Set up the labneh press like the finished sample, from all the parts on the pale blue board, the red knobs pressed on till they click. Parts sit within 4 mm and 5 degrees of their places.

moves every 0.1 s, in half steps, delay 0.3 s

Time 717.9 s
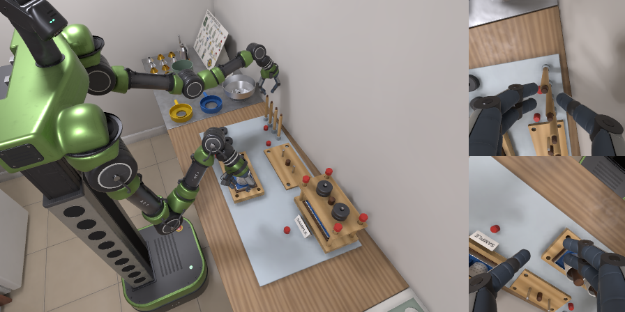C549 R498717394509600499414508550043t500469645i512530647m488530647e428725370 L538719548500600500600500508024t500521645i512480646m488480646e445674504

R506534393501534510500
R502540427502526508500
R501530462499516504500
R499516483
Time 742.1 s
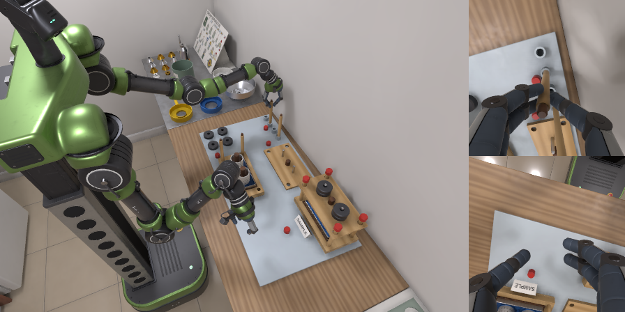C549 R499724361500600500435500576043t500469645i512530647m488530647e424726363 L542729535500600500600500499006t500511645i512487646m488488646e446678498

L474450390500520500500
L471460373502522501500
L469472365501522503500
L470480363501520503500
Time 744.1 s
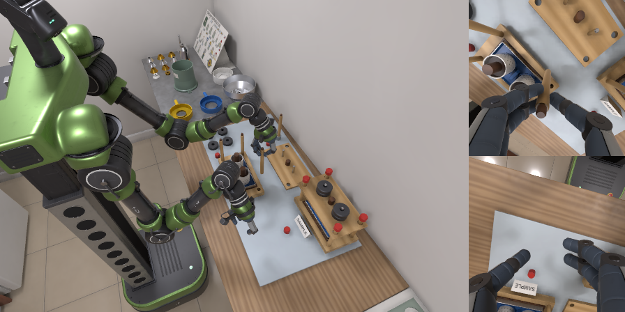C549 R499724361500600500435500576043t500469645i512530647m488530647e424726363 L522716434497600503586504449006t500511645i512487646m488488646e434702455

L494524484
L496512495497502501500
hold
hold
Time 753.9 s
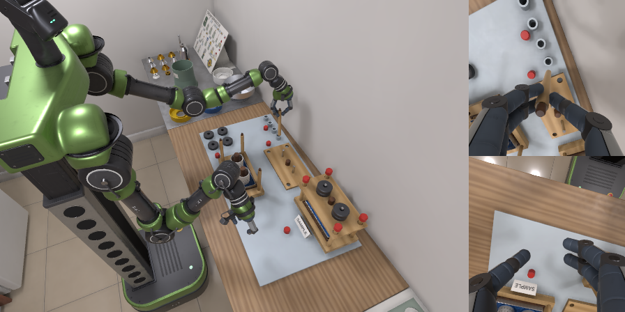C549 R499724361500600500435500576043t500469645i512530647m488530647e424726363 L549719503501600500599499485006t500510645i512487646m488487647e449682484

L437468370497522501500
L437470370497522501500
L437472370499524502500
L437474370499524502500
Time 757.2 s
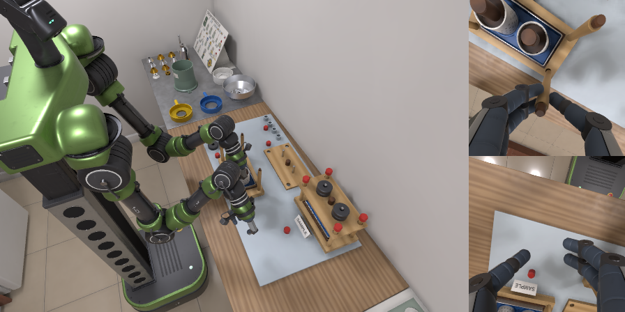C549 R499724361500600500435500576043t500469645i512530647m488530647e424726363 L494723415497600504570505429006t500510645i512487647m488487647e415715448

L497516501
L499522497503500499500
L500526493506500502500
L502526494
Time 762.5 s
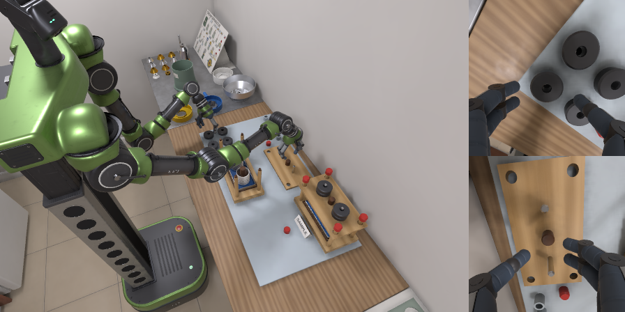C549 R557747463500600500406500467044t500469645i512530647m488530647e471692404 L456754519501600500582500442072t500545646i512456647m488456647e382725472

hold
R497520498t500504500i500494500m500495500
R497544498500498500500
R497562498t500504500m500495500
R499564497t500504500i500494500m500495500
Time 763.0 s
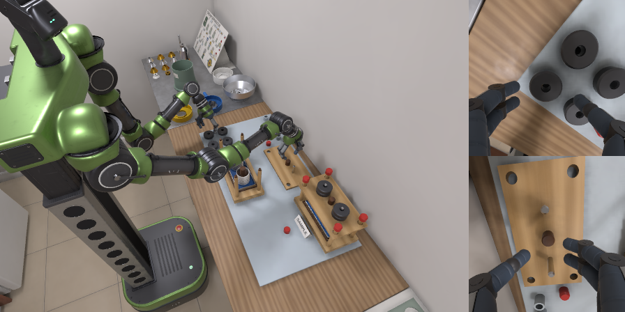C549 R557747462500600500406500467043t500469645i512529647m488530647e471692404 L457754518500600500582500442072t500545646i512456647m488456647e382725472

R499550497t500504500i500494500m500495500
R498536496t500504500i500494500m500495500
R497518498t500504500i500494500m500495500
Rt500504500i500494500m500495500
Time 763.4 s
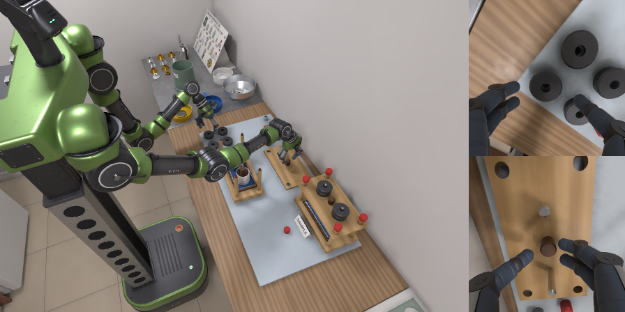C549 R557757462499600500406499466031t500474645i512522647m488523647e472692405 L457754518501600500582500442072t500545646i512456647m488456647e382725472

Rt500504500i500494500m500495500
Rt500504500i500499499m500495500
Rt500504500i500501499m500495500
Rt500499500i500498499m500499500
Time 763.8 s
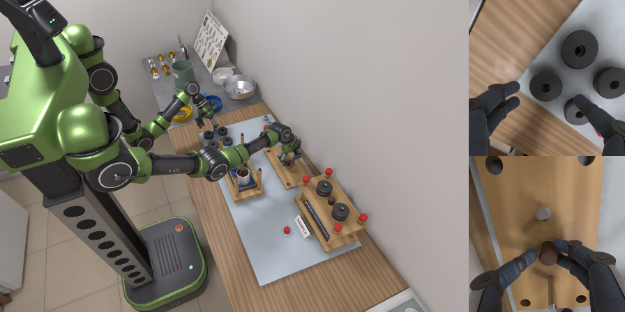C549 R557761462500600500406499466022t500479645i512517647m488518647e472691405 L457754518501600500582500442072t500545646i512456647m488456647e382725472

Rt500507498i500491498m500494498
R498496499t500513494i500486495m500489495
R497478501t500515494m500489495
R492456504502502501500i500487495m500489495
R481422514502504501500t500516494i500486495m500487495
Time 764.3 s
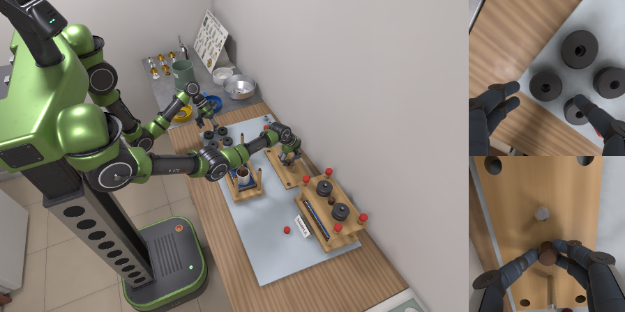C549 R557761462500600500406500466017t500481645i512515647m488515647e472691405 L457754518500600500582500442072t500545646i512456647m488456647e382725472

R464396522502506501500t500518492i500484494m500486494
R449380526502508501500t500519491i500483493m500485493
R439378527501508503500
R430382519501506503500t500519492
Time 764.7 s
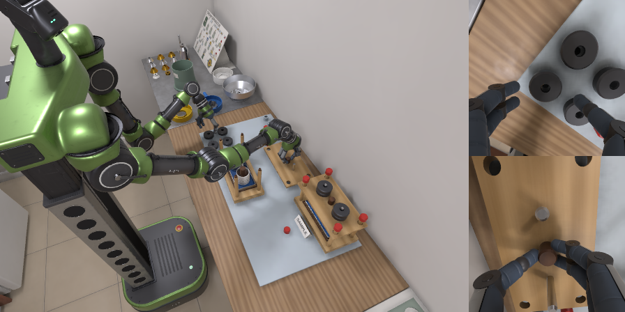C549 R556756463499600500405499467014t500482645i512514646m488514646e471693405 L457754518500600500582500442072t500545646i512456647m488456647e382725472

R426384511501506503500i500482493m500484494
R418386497
R413392483499504502500
R408400468498504503500
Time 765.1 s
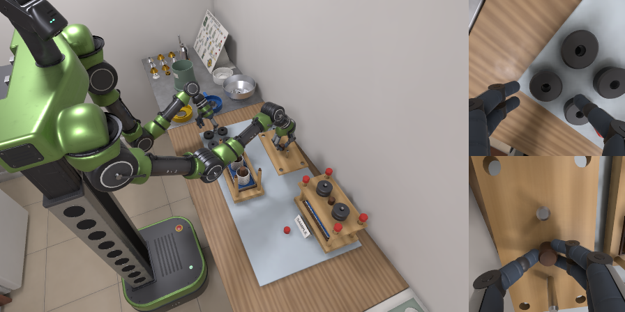C549 R547736468498600501404499471014t500483644i512514647m488514646e466696406 L457754518500600500582500442072t500545646i512456647m488456647e382725472

R403412455
R400426441
R398442430
R394460425499496502500
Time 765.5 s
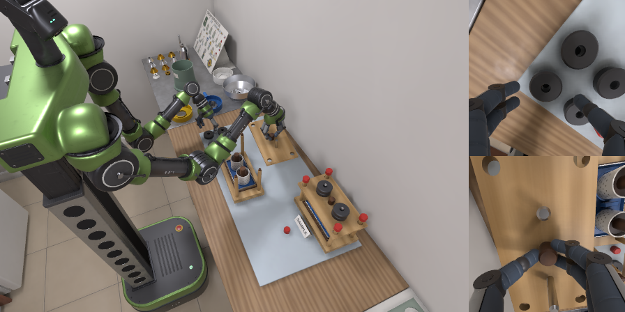C549 R535720467498600501404499474014t500483644i512514647m488514647e461699407 L457754518500600500582500442072t500545646i512456647m488456647e382725472

R392480424499494502500
R396504432496492502500
R409524445
R435532464497494501500
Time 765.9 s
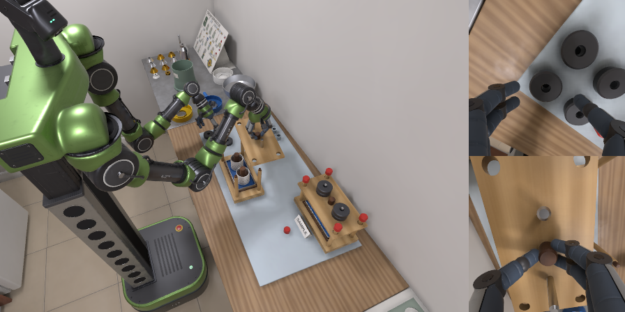C549 R518708458497600501403498475014t500483644i512514647m488514647e454706403 L457754518500600500582500442072t500545646i512456647m488456647e382725472

R461532479
R482520491
R491510496499498502500
hold
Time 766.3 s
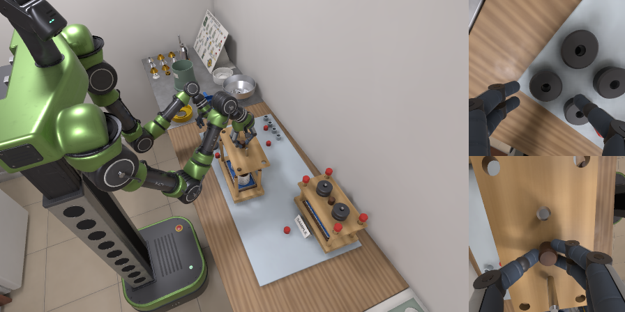C549 R501710446497600500404497471014t500483644i512514647m488514647e444714395 L457754518501600500582500442072t500545646i512456647m488456647e382725472

hold
hold
R497500498496500502500
R497504498494502506500
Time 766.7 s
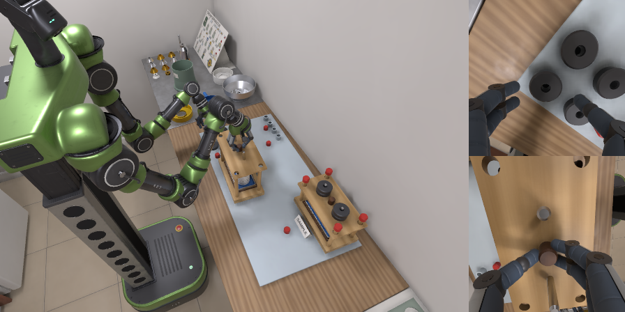C549 R498713446497600499405497469014t500483644i512514647m488514647e442716393 L457754518500600500582500442072t500545646i512456647m488456647e382725472

R497510498494502506500
R498516499
R498522499
R498532499
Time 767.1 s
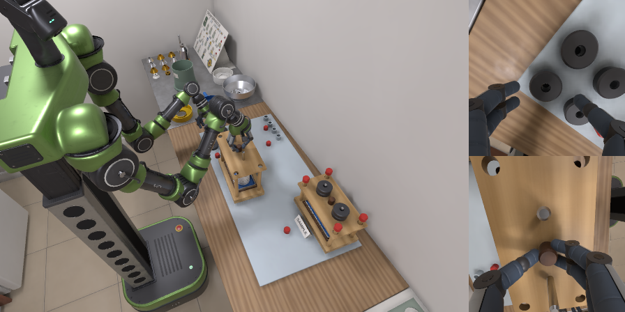C549 R498714445495600497405494470014t500483644i512514647m488514647e442716394 L457754518501600500582500442072t500545646i512456647m488456647e382725472

R498538496
R499542497
R499544497t500518493i500482492m500483493
R498544499
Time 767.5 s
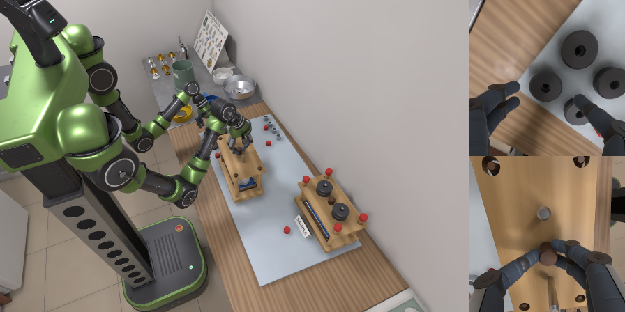C549 R498719446494600496405493470014t500483644i512514647m488514647e441716393 L457754518501600500582500442072t500545646i512456647m488456647e382725472

R498534499
R497524498
hold
hold
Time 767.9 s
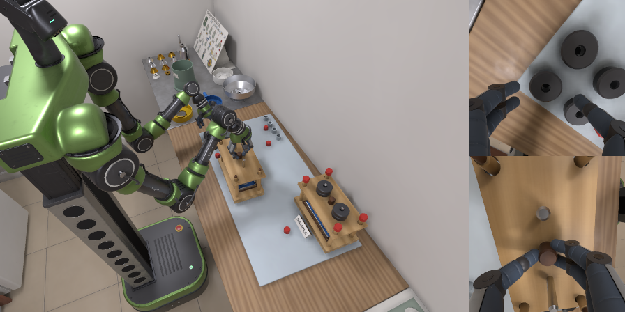C549 R498726446494600496405493470014t500483644i512513647m488514647e438719389 L457754518500600500582500442072t500545646i512456647m488456647e382725472

hold
R499502497t500514495i500486495m500488495 L500480500
R499500497t500505498i500495498m500496498 L499464502
Rt500499500i500501500m500501500 L487460494
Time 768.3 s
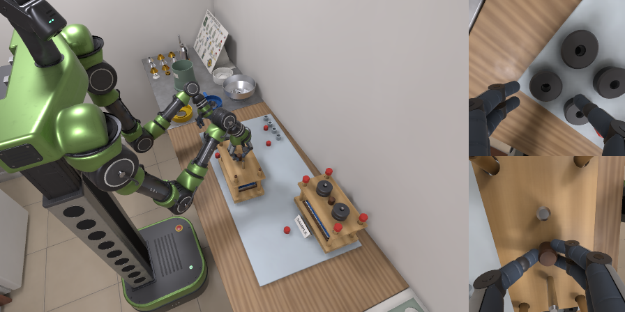C549 R498729446494600496405493470014t500483644i512513647m488514647e437719388 L457754518501600500582500442072t500545646i512456647m488456647e382725472

R499496497t500498500i500502500m500502500 L476472486
R499476497t500497500i500503500m500503500 L480506487
R499450497t500496500i500504500m500504500 L494538494
R499424497500502500500t500488500i500514499m500513499 L509554501
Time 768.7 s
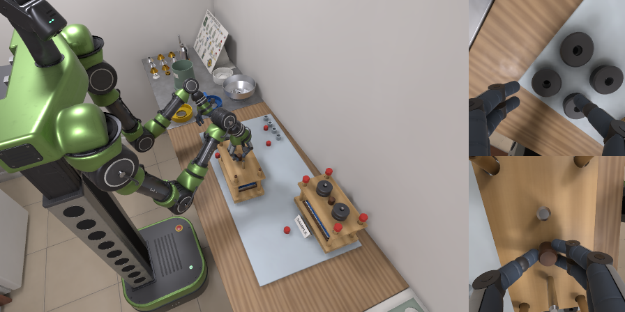C549 R498729446494600496405493470017t500481645i512515647m488515647e437719388 L456749518501600500582500442072t500545646i512456647m488456647e383725473

R502412489501504498500t500490501i500512500m500512500 L516550505
R510420459499512497500t500494501m500509500 L513532506
R521440425499518497500m500503500 L508514503
R532470394499524497500i500501500
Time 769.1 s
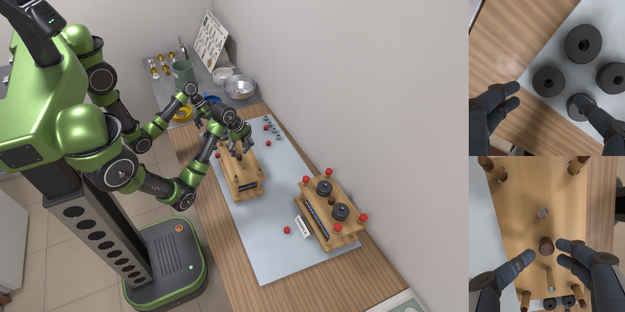C549 R498722445494600496405493471027t500476645i512520647m488520647e439718391 L455754517500600500582500442072t500545646i512456647m488456647e380726471

R536496376501524496500
R539518368501524496500
R539530368501524496500
R540538371499522497500
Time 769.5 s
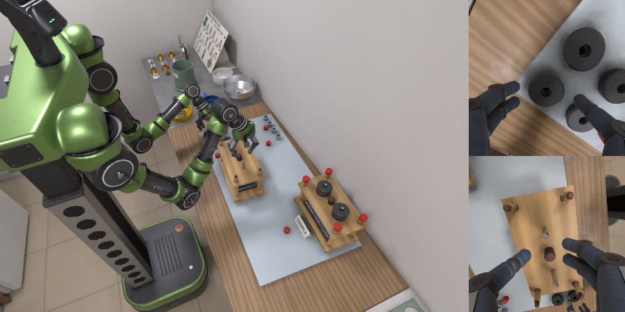C549 R502711433495600497402495481041t500470646i512529647m488528646e444716391 L457758518500600500582500442072t500545646i512456647m488456647e381726472

R539544372499520497500
R539548375499520497500
R538550374502520497500
R538552374502520497500
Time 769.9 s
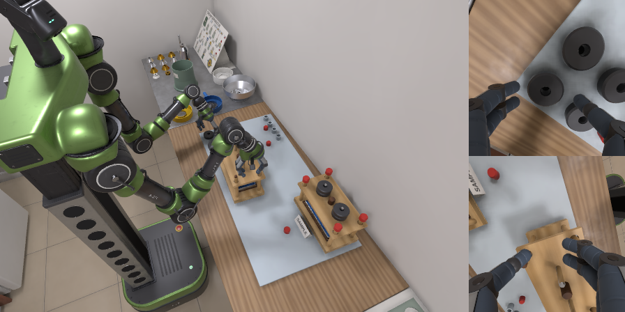C549 R509717411497600498400497494041t500470646i512529647m488528646e442720380 L457758518501600500582500442072t500545646i512456647m488456647e381726471

R536554376501520496500
R536558380499520497500
R533562388499518497500
R526560414499514497500
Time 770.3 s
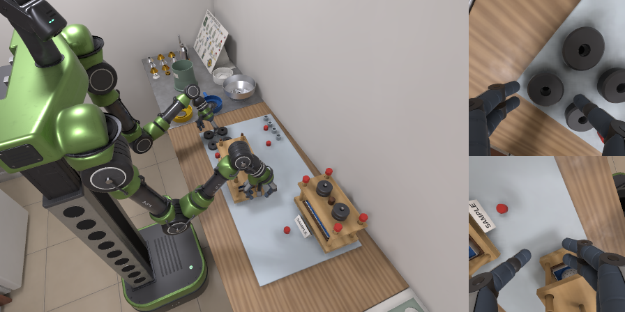C549 R516725390498600500400498506041t500470646i512529647m488528646e437723370 L457758518501600500582500442072t500545646i512456647m488456647e381726471

R515554445499510497500
R506536473499506497500
hold
hold
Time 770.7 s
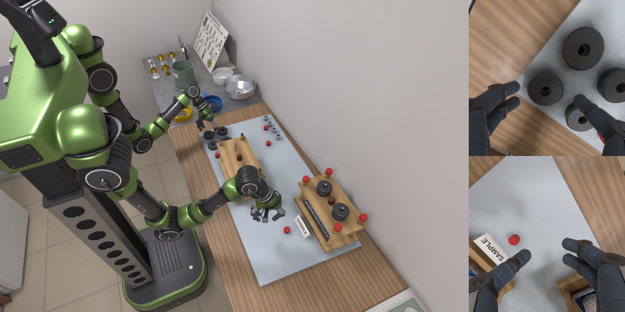C549 R522736372499600500401499516041t500470646i512529647m488528646e433724364 L457758518501600500582500442072t500545646i512456647m488456647e381726472

hold
hold
hold
hold
R499498502 L497500501
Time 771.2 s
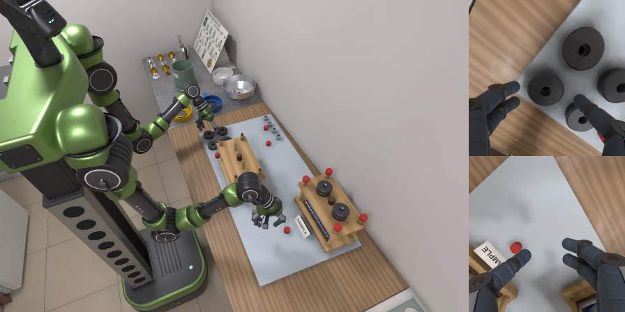C549 R522739370500600500402500518041t500470646i512529647m488528646e430725363 L457758518500600500582500442072t500545646i512456647m488456647e381726472

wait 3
L498520499t500496500i500504500m500504500
L498538499t500495500i500505500
L498542499t500495500m500505500
L497532501t500495500i500505500m500505500
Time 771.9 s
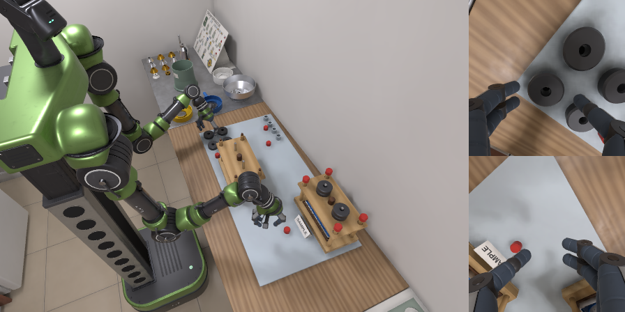C549 R523739371500600500402500518041t500470646i512529647m488528646e430725363 L456758518500600500582500442072t500545646i512456647m488456647e381726472

L499518502t500495500i500505500m500505500
Lt500495500i500505500m500505500
L498502499t500495500i500505500m500505500
Lt500499500i500505500m500505500
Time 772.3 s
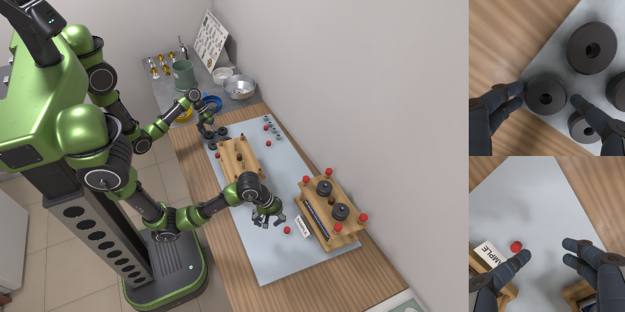C549 R523739371500600500402500518041t500470646i512529647m488528646e430725363 L456764518500600500582500442061t500539646i512461647m488461647e380726471

Li500505500m500505500
Lt500495499i500503499m500503499
Lt500485497i500509498m500510498
L498496499t500476493i500515496m500516496
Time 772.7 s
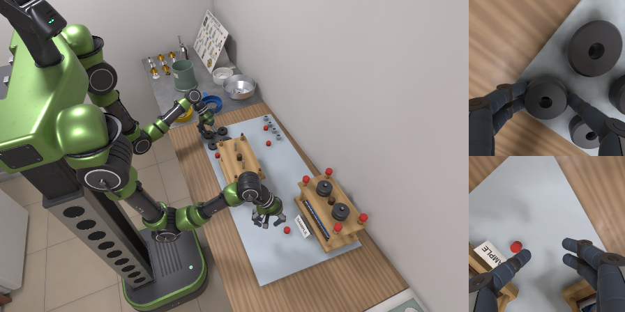C549 R523739371500600500402500518041t500470646i512529647m488528646e430725363 L456765518500600500582500442052t500536646i512467647m488466647e380726470

L501480496t500475492i500518495m500518495
L505458489t500475492i500519495m500520495
L518430473t500476493
L530410455502498501500m500521495
L539398437
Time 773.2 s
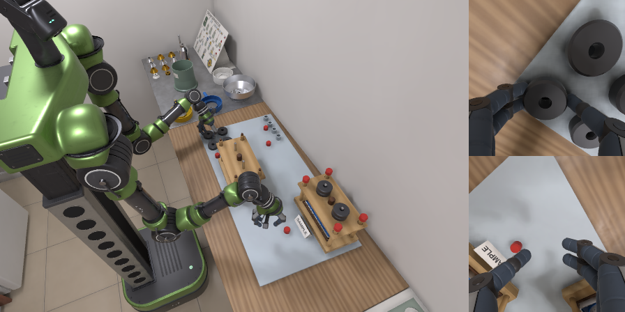C549 R523739371500600500402500518041t500470646i512529647m488528646e430725363 L456765518500600500582500442048t500533645i512468646m488467647e380726470

L545396429500496500500
L546400423
L550402420500496500500
L549406418
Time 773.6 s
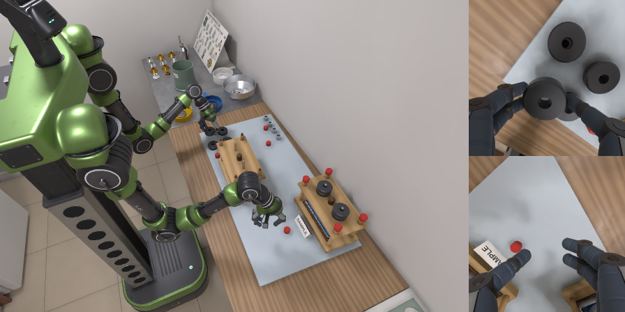C549 R523739371500600500402500518041t500470646i512529647m488528646e430725363 L461752512500600501582501443048t500532644i512468646m488466647e382725471

L552408414500496500500
L553414413
L552418410498496499500
L554422407
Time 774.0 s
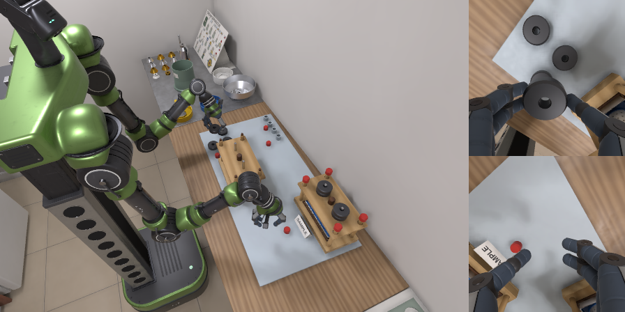C549 R523739371500600500402500518041t500470646i512529647m488528646e430725363 L468737500500600501583501444048t500532644i512468646m488466647e390724473

L557426403500496500500
L559436400
L558446397499496502500
L553468401
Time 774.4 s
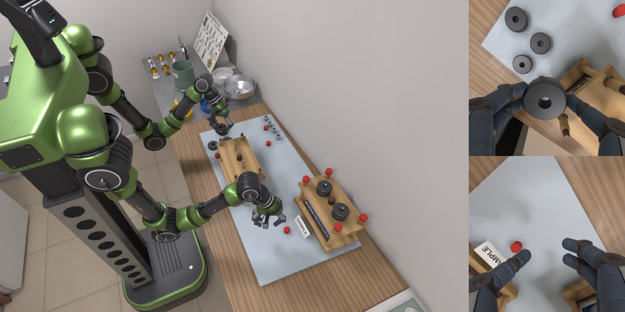C549 R523739371500600500402500518041t500470646i512529647m488528646e430725363 L478723486500600501584501446048t500532644i512468646m488466647e401721472

L547488414498496499500
L532508440
L518518466
L505516484
